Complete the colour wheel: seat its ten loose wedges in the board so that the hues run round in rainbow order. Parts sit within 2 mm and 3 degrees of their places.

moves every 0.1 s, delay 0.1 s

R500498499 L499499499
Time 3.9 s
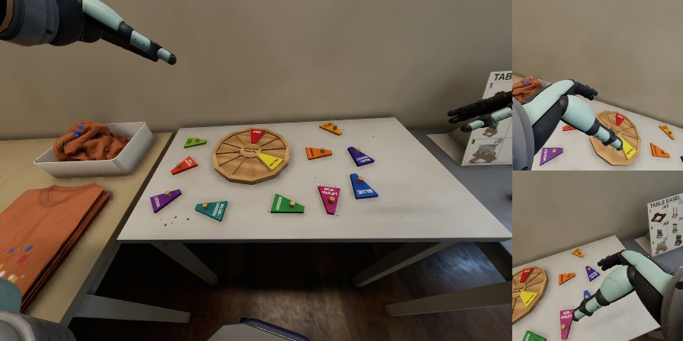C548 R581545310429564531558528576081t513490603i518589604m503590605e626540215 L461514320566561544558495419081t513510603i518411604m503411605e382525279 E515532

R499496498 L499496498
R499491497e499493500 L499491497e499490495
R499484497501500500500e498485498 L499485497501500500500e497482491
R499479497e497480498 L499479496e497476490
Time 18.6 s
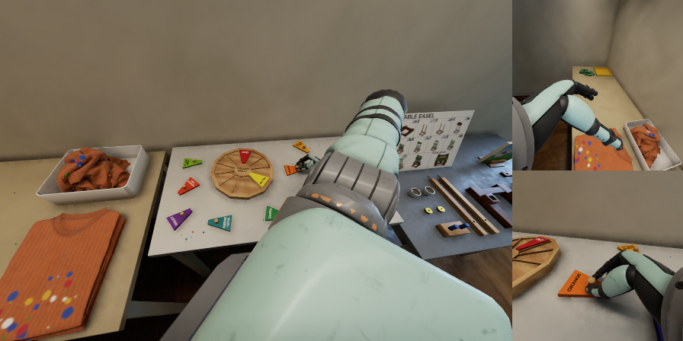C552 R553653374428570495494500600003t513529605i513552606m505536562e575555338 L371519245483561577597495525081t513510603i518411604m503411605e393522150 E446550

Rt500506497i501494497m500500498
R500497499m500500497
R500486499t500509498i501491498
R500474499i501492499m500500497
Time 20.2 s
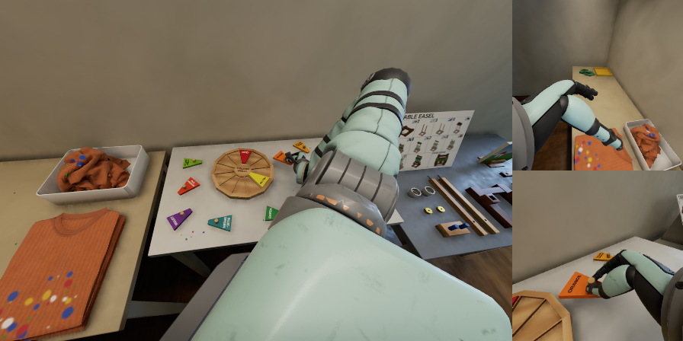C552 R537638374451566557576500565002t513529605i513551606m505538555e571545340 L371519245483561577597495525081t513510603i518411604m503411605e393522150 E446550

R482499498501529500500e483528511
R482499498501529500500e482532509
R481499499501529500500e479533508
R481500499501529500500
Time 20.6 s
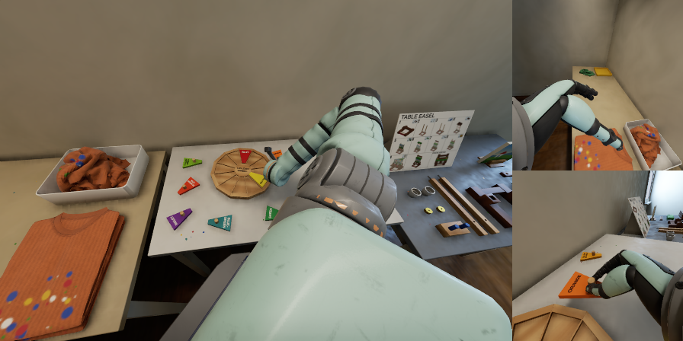C552 R529637374479565573596500527002t513529605i513551606m505538555e565557344 L371519245483561577597495525081t513510603i518411604m503411605e393522150 E446550

R481499499501529500500
R481499500501528500500
R481500500501528500500e459512510
R481499500501528500500e451498513
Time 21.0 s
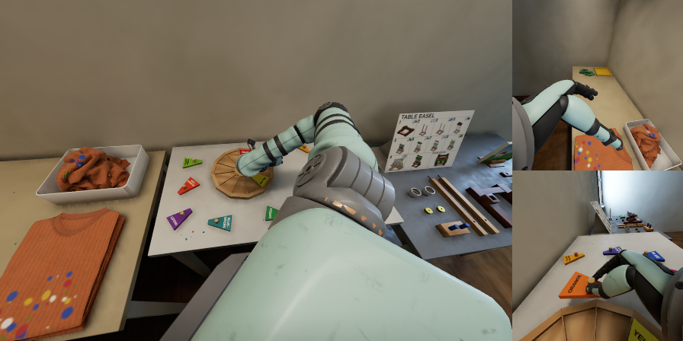C552 R522638374512564576599500484002t513529605i513551606m505538555e553569347 L371519245483561577597495525081t513510603i518411604m503411605e393522150 E446550

R481498500501528499500e449490512
R482498500501529499500e451491508
R481498501501529500500e456495503
R481498502501528500500e460498500
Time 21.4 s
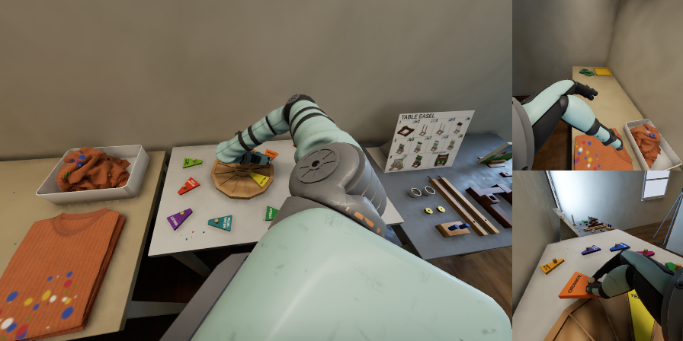C552 R514638375544561565583500444002t513529605i513551606m505538555e531567352 L371519245483561577597495525081t513510603i518411604m503411605e394522150 E446550

R482498502501528500500
R483500502501527500500
R486504503500523500500
R490510502500518499500
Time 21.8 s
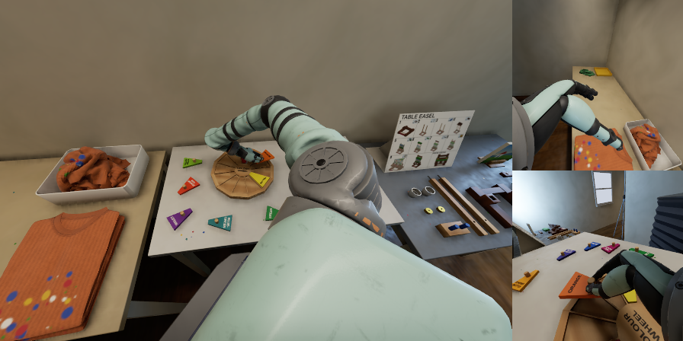C552 R507638375567560542553500415002t513529605i513551606m505538555e515568351 L371519245483561577597495525081t513510603i518411604m503411605e394522150 E446550

R494511501500511500500
R498509500501505500500
R500504499
R501500499
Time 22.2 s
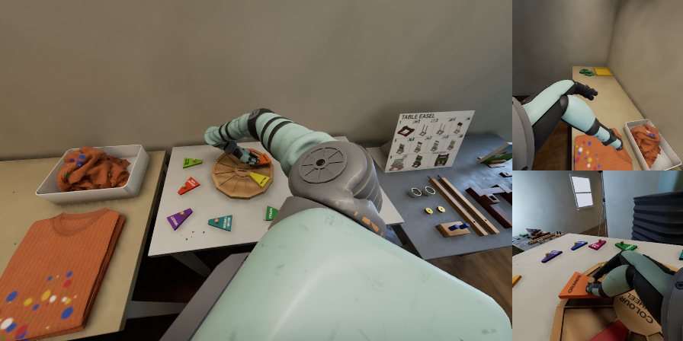C552 R504643375574560532539500408002t513529605i513551606m505538555e506575347 L371519245483561577597495525081t513510603i518411604m503411605e394522150 E446550

hold
hold
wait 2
R502499499
hold
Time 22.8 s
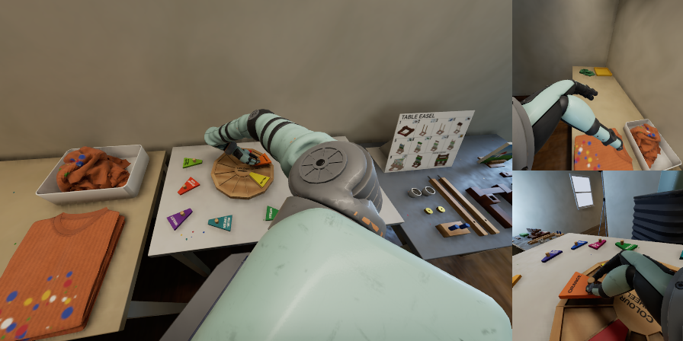C552 R504643375574560532540500408002t513529605i513551606m505538555e506576347 L371519245483561577597495525081t513510603i518411604m503411605e394522150 E446550

hold
hold
R500504500501502496500
R499509500502503492500
R499508499502502494500
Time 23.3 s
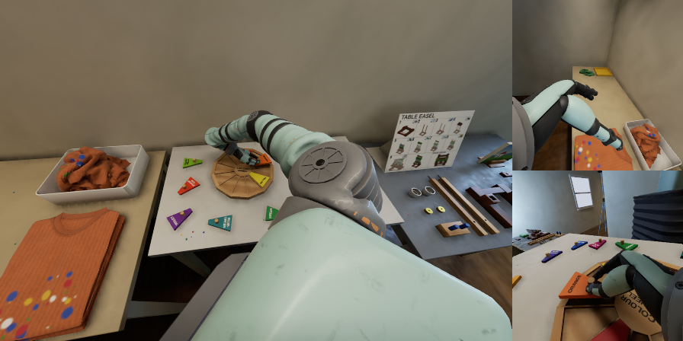C552 R505644376575558532539500408002t513529605i513551606m505538555e504578345 L371519245483561577597495525081t513510603i518411604m503411605e394522150 E446550

R499504498
R498501497500500501500
R497500497499500502500
R499500498498500505500
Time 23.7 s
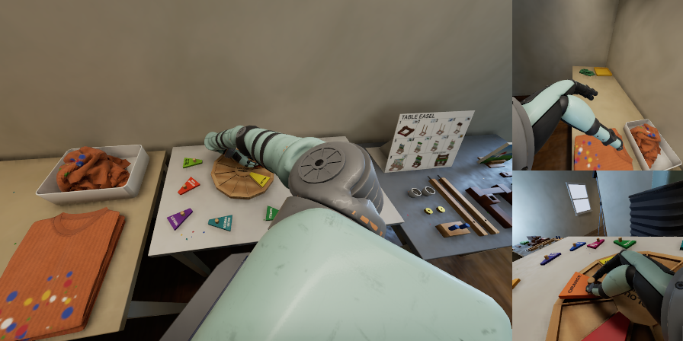C552 R504647375579554531537499407002t513529605i513551606m505538555e498584339 L371519245483561577597495525081t513510603i518411604m503411605e394522150 E446550

R502500499497500507500
R503500500496500507500
R503501500497500506500
R503500500498500504500
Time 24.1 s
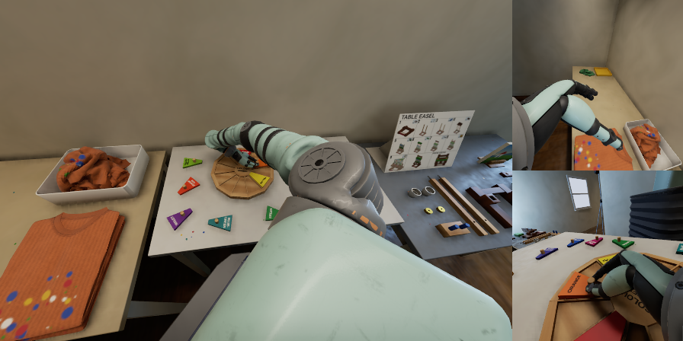C552 R503648375574561528537498407002t513529605i513551606m505538555e501582342 L371519245483561577597495525081t513510603i518411604m503411605e394522150 E446550

hold
hold
hold
R501499499500500501500t500506498i501494498
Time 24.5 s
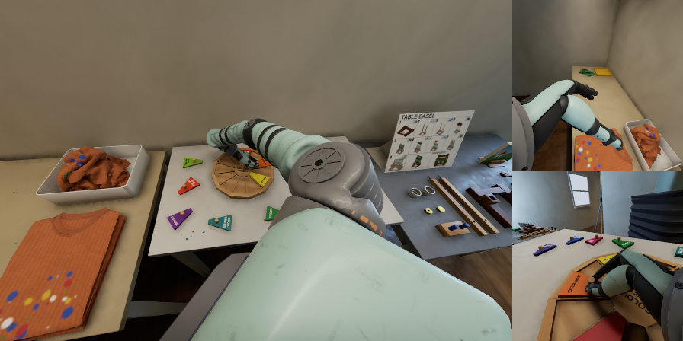C552 R504649376572564527537498407002t513529605i513551606m505538555e503581343 L371519245483561577597495525081t513510603i518411604m503411605e394522150 E446550

Rt500502500i500498500
R502498499500500501500t500499500i500501500
R502498499499500501500t500499500i500501500
R501499500499500502500t500498500i500502500
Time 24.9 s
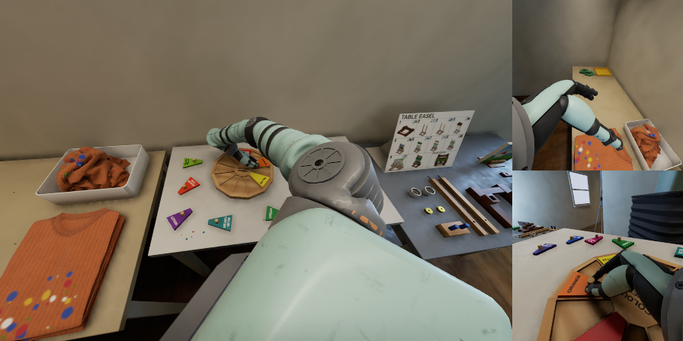C552 R504648375571566527537498407005t513528605i513552606m505538555e504580344 L371519245483561577597495525081t513510603i518411604m503411605e394522150 E446550

Rt500498500i500503500
R501497499500500501500t500494500i500506500m500500501
R502495499500500501500t500490499i500510499m500500502
R501489499i500507499m500498504
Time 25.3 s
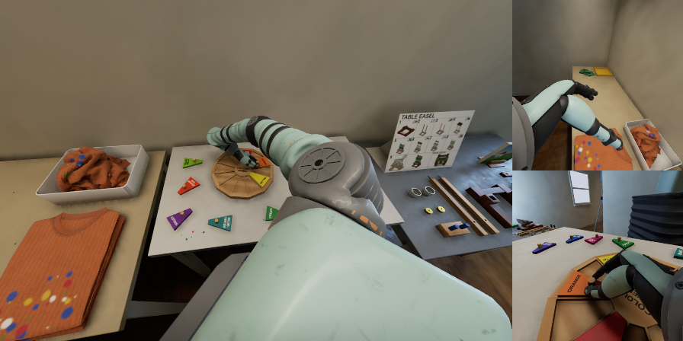C552 R504648375569567526537498407011t513524605i513556606m505537555e505579345 L371519245483561577597495525081t513510603i518411604m503411605e394522150 E446550

R502484499m500499504
R506481499500496500500t500498500m500500505
R512482498499491500500
R521489497499483500500
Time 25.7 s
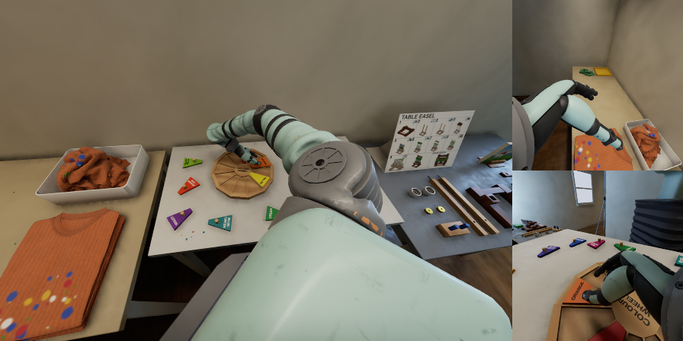C552 R505642375568567530542498409020t513517604i513562605m505536560e510573348 L371519245483561577597495525081t513510603i518411604m503411605e394522150 E446550

R528496496500477500500m500500501
R533498496500473500500m500500501
R535498496500471500500
R536499496500470500500
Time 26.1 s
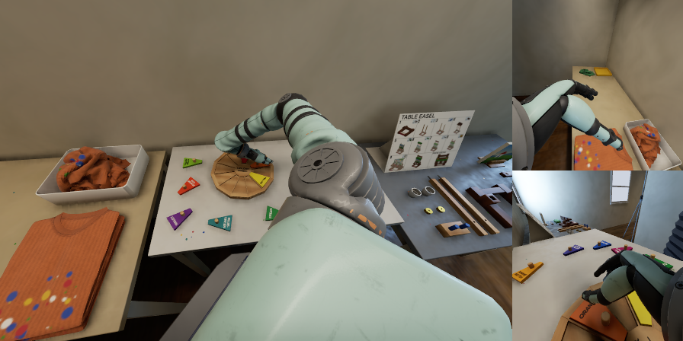C552 R517640375552568552572498430020t513517605i513562605m505537562e526567352 L371519245483561577597495525081t513510603i518411604m503411605e394522150 E446550

R536499496500470500500
R536499497500470500500
R536499498500470500500
R537498498500470500500
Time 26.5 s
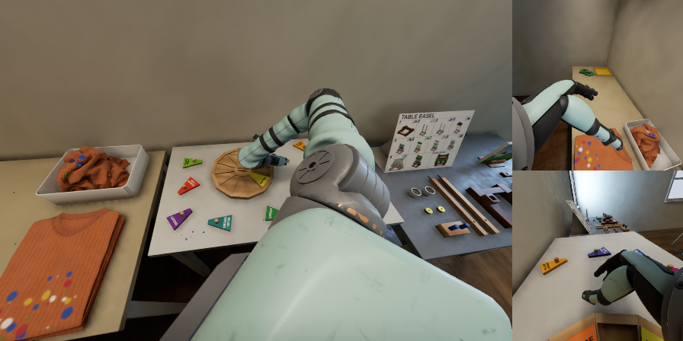C552 R532640374523568570595499470020t513517605i513562605m505537562e546562351 L371519245483561577597495525081t513510603i518411604m503411605e394522150 E446550

R537498498500470500500
R536498499500470501500
R536498500501469501500
R536498500501469500500
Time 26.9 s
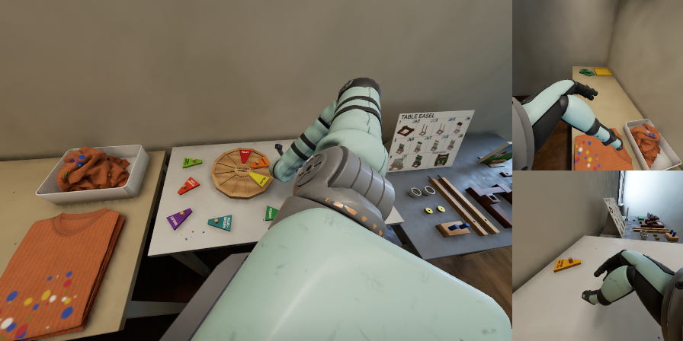C552 R547640374489568573599499515020t513517605i513562605m505537562e562552346 L371519245483561577597495525081t513510603i518411604m503411605e393522150 E446550

R535498500500469500500
R535498501500469501500
R536498501500469501500
R536498502500469501500
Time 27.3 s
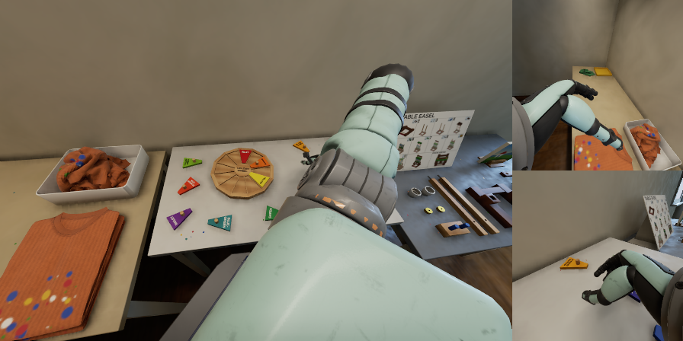C552 R562640374458568560581499558020t513517605i513562605m505537562e571543340 L371519245483561577597495525081t513510603i518411604m503411605e393522150 E446550

R535498502500469500500
R534498501500469500500
R532500501500470500500
R527507501500475500500
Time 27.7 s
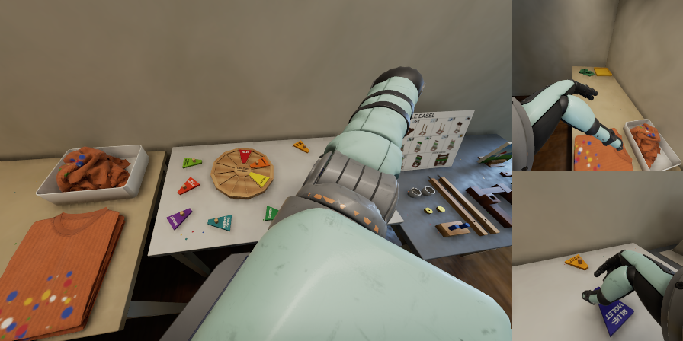C552 R577641374435568534546499589020t513517605i513562605m505537562e574543338 L371519245483561577597495525081t513510603i518411604m503411605e393522150 E446550

R521514500500480500500
R513515500500488500500
R506512500500495500500
R501505499
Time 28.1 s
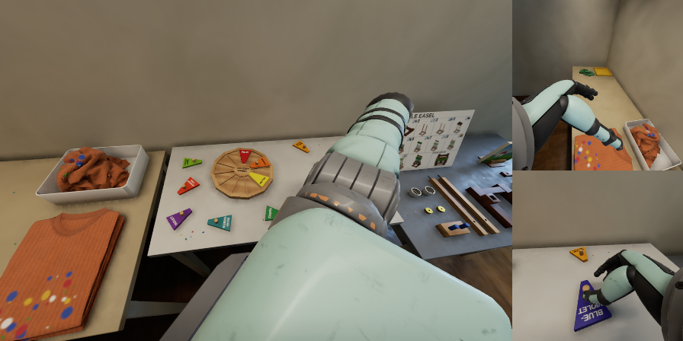C552 R585647374428568516522500598020t513517605i513562605m505537562e577555336 L371519245483561577597495525081t513510603i518411604m503411605e393522150 E446550

R499500499
hold
hold
hold
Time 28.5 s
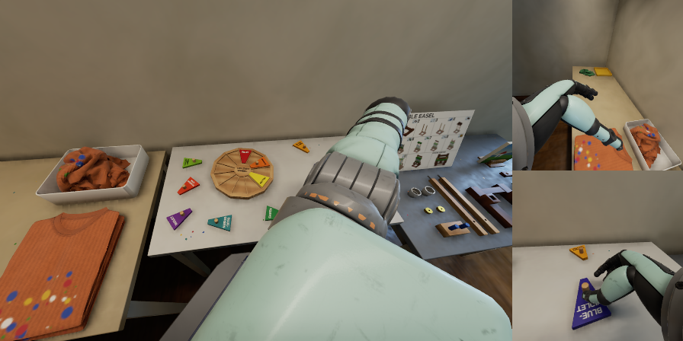C552 R585648374428568516522500598020t513517605i513562605m505537562e578558335 L371519245483561577597495525081t513510603i518411604m503411605e393522150 E446550

hold
R500498499500499500500
R499498499
hold
hold
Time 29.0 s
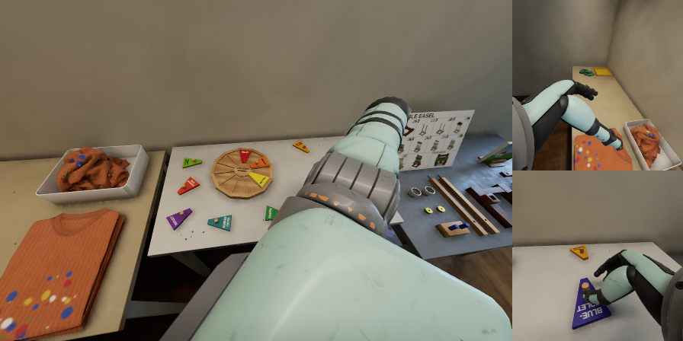C552 R584648374428568515521500598020t513517605i513562605m505537562e578558335 L371519245483561577597495525081t513510603i518411604m503411605e393522150 E446550

hold
R496504500t500506500i500496501
R492510501e494510503
R491510501i500496500e495508502
R493506501t500505500i500493500e499505500
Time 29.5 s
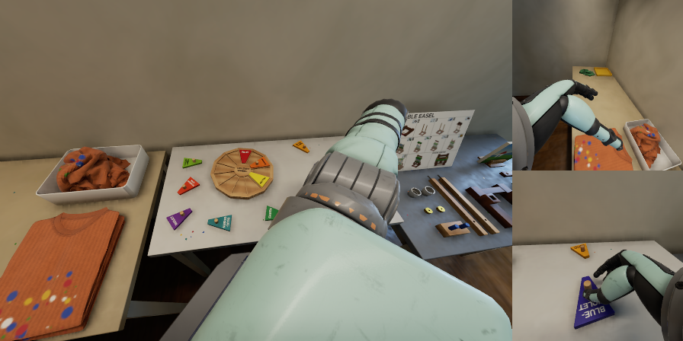C552 R583651374428568515521500598015t513521605i513560606m505537562e576560336 L371519245483561577597495525081t513510603i518411604m503411605e393522150 E446550

R497503500t500504500i500493500e499503500
Rt500504500i500494500e498501501
Rt499505500i500493500
R500498499t500505500i501493500
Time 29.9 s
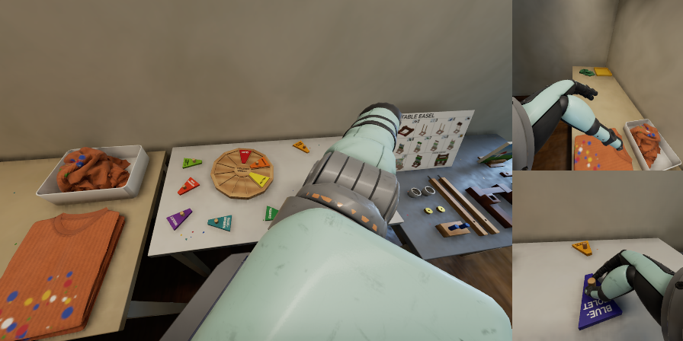C552 R581653375428568515521500598007t513526605i513553606m505537562e576562336 L371519245483561577597495525081t513510603i518411604m503411605e393522150 E446550

Rt500502499i500497499
Rt501505498i501494497m500500499
Rt501507498i501493497m500500497
R500496499i501493498
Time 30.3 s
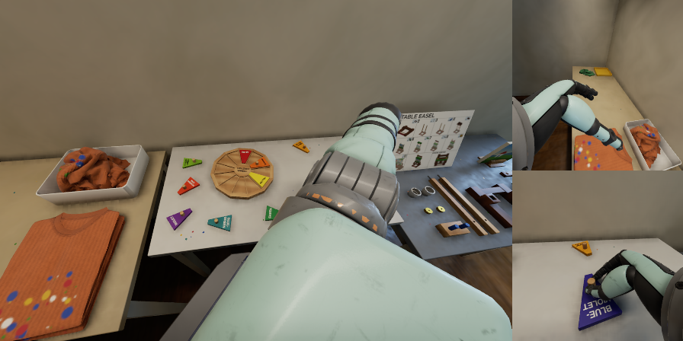C552 R581653375428568515521500598004t513527605i513550606m505537562e576562336 L371519245483561577597495525081t513510603i518411604m503411605e393522150 E446550

R500486499m500500497
R498475499500501500500m500500497
R492466498500505500500
R483464497500510500500
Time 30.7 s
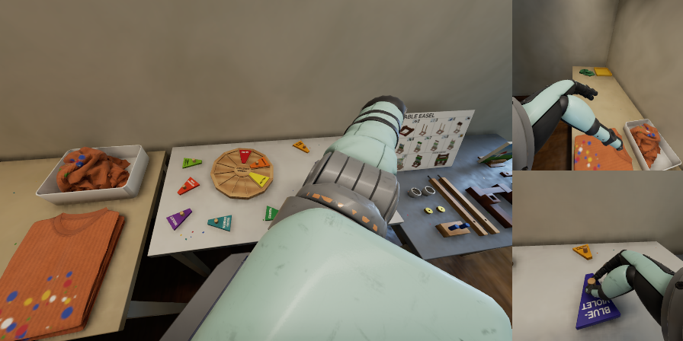C552 R581648375428568516522500598004t513527605i513549606m505537559e576556337 L371519245483561577597495525081t513510603i518411604m503411605e393522150 E446550

R468476496500516500500m500500497
R456489495499522500500
R450495494498525500500
R449498493498526501500
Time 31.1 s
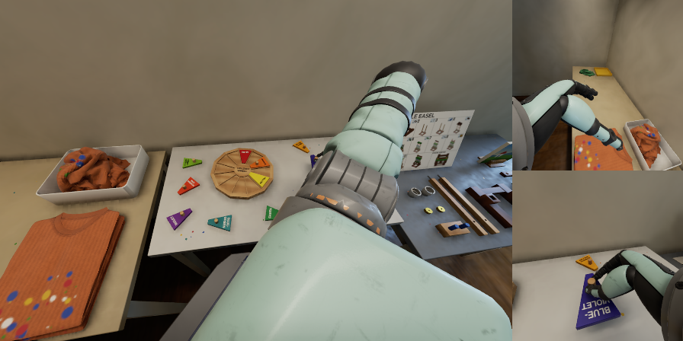C552 R568638374435569533545500589004t513527605i513549606m505537556e573539338 L371519245483561577597495525081t513510603i518411604m503411605e393522150 E446550

R451499493498525501500
R453499494498524500500
R455499495499523500500
R456499495499523501500
